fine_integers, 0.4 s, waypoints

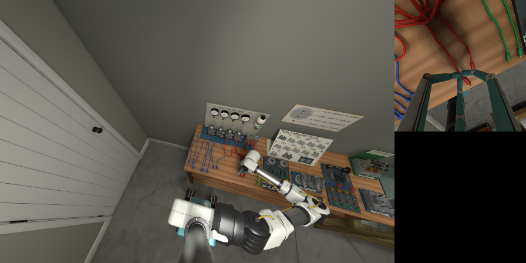R 394 -272 54, -9 0 -100, -88 -48 8, 1, tips 0 -5 198, 10 4 200, -4 1 200. Base. Camera 39 6 1184, 49 13 -86, 25 -97 -1
39365,-27171,5397,26560,-15816,-1171,99,0,-501,19804,1032,392,20050,-443,131,20016,0,0,0

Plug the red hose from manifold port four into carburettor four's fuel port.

43037,-19483,11897,22406,-21833,-737,3956,0,1624,18873,-2468,-1432,18211,2790,-1605,18174,1,0,-1
